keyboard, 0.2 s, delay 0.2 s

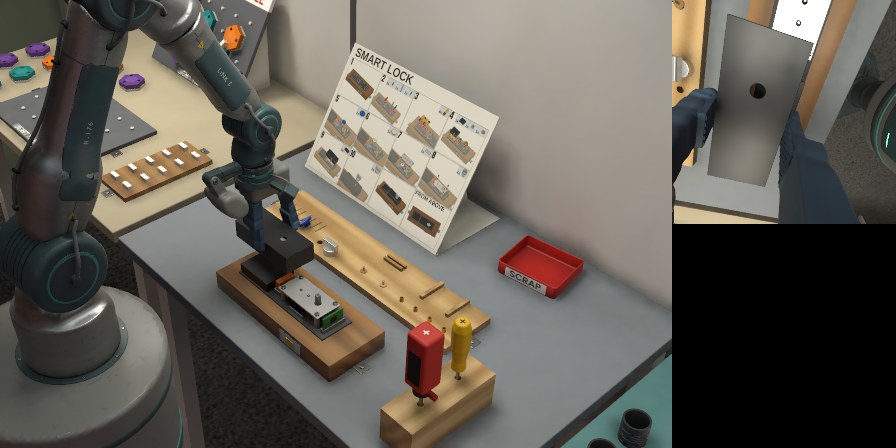R -145 1026 1298, 0 100 -2, -75 -1 -66, 63. Camera 1158, 0 61 80, 100 1 0

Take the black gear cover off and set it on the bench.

> a24 f4 w39 x10
